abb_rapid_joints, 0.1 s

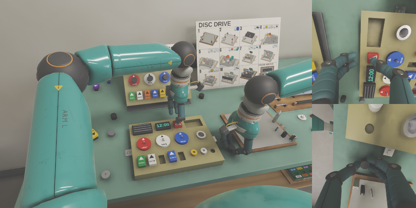R joints 133 77 -99 139 98 -72 71, 359 -167 822, 0 0 -100, 97 26 0, 14, tips 0 -16 145, 12 15 146, -12 16 147. L joints 130 41 -86 91 -75 83 -104, 499 -14 856, -1 -1 -100, -100 1 1, 30, tips 0 23 143, 12 -25 147, -12 -25 146. Torso joints 337. Base. Camera 69 153 1319, 73 -16 -67, -20 -98 1
T_ROB_R: MoveAbsJ [133.3,77.5,-98.6,139.1,98.3,-72.4,71.4], vmax, fine, tool0;
T_ROB_R: g_MoveTo 14.2;
T_ROB_R: Set_thumb [0.0,-16.1,145.4];
T_ROB_R: Set_index [11.5,14.5,146.4];
T_ROB_R: Set_middle [-11.5,16.0,146.9];
T_ROB_L: MoveAbsJ [130.5,40.7,-86.0,90.7,-75.2,83.5,-103.6], vmax, fine, tool0;
T_ROB_L: g_MoveTo 30.2;
T_ROB_L: Set_thumb [0.0,22.7,143.1];
T_ROB_L: Set_index [11.5,-24.6,146.6];
T_ROB_L: Set_middle [-11.5,-24.7,146.3];
Set_torso [336.8];
Set_base [0.0,0.0,0.0];

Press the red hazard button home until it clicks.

T_ROB_R: MoveAbsJ [133.3,77.5,-98.5,138.7,98.5,-72.4,71.0], vmax, fine, tool0;
T_ROB_R: g_MoveTo 0.0;
T_ROB_R: Set_thumb [0.0,-8.9,143.0];
T_ROB_R: Set_index [11.5,10.7,145.1];
T_ROB_R: Set_middle [-11.5,9.2,144.9];
T_ROB_L: MoveAbsJ [129.5,40.4,-87.1,91.5,-77.2,81.9,-102.7], vmax, fine, tool0;
T_ROB_L: g_MoveTo 36.3;
T_ROB_L: Set_thumb [0.0,28.2,147.1];
T_ROB_L: Set_index [11.5,-24.7,146.5];
T_ROB_L: Set_middle [-11.5,-24.9,146.3];
Set_base [0.1,-0.1,0.0];
